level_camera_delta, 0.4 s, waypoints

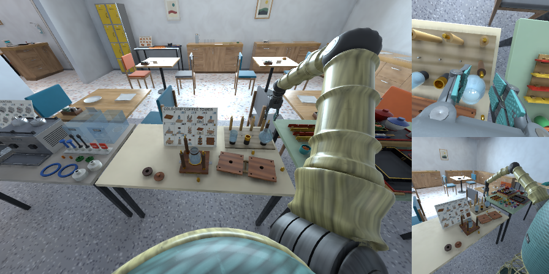R 464 566 856, 1 100 1, 96 -1 -26, 50. Base. Head -27 41. Camera 773, -1 66 75, 100 2 0

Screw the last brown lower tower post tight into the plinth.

R496577499500500500500 B500500500
